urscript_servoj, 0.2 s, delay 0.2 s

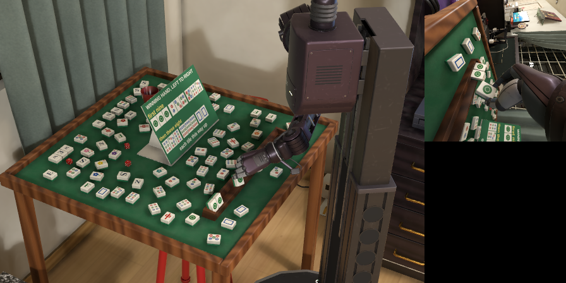R joints -25 29 -58 120 -68 -63 32, 238 -78 101, 52 -47 -71, 77 62 15, 14, tips 13 20 104, 13 56 105, 6 38 53, -8 34 48, -18 34 43. Torso joints 773. Base. Camera 476 1558 1367, -8 -82 -57, -100 10 0
servoj([-0.4354, 0.5141, -1.0102, 2.0985, -1.1933, -1.0994, 0.5587])
rq_move(212)
set_thumb([0.013, 0.020, 0.104])
set_index([0.013, 0.056, 0.105])
set_middle([0.006, 0.038, 0.053])
set_ring([-0.008, 0.034, 0.048])
set_little([-0.018, 0.034, 0.043])
set_torso([0.773])
set_base([0.000, 0.000, 0.0000])

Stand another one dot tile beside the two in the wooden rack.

servoj([-0.3242, 0.5032, -1.0717, 1.9657, -1.2152, -1.0112, 0.3433])
rq_move(255)
set_thumb([0.015, 0.038, 0.099])
set_index([0.016, 0.039, 0.099])
set_ring([-0.008, 0.035, 0.048])
set_base([0.000, 0.000, 0.0002])
